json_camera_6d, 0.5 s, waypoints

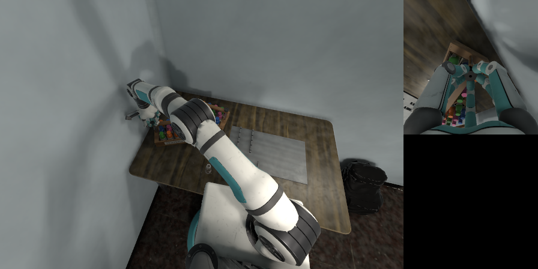R -283 -70 930, -1 52 86, 27 -82 50, 20, tips 0 -18 147, 18 -5 146, 10 14 147, -11 15 146, -18 -6 146. Base. Camera 923, 0 -52 -86
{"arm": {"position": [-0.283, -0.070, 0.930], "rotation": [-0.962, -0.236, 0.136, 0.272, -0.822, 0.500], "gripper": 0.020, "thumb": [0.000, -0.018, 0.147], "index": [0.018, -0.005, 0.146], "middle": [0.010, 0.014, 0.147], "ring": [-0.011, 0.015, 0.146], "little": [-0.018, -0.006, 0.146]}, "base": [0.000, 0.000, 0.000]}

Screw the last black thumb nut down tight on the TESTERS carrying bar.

{"arm": {"position": [-0.282, -0.069, 0.930], "rotation": [-0.964, -0.230, 0.135, 0.267, -0.824, 0.500], "gripper": 0.036, "thumb": [0.000, -0.027, 0.147], "index": [0.026, -0.008, 0.146], "middle": [0.016, 0.021, 0.147], "ring": [-0.015, 0.020, 0.147], "little": [-0.025, -0.008, 0.146]}, "base": [0.000, -0.001, 0.000]}
